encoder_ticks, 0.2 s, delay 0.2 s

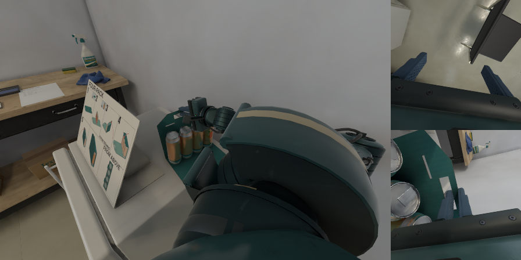R joints 116 135 -124 131 -162 28 -36, 357 -537 176, 90 -33 -29, 26 -13 96, 11. L joints 114 1 88 80 66 95 98, 391 545 295, 0 0 -100, 0 100 0, 110. Torso joints 414. Base. Head -63 38. Camera 69 -77 504, 36 -70 -61, -89 -45 0
3366,3580,638,3544,200,2368,1644,11,3348,2056,3051,2959,2802,3133,3159,110,414,0,0,2048,1331,2479

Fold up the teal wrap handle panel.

3365,3576,639,3544,198,2371,1648,22,3348,2056,3052,2958,2802,3133,3159,110,414,0,0,2048,1333,2479
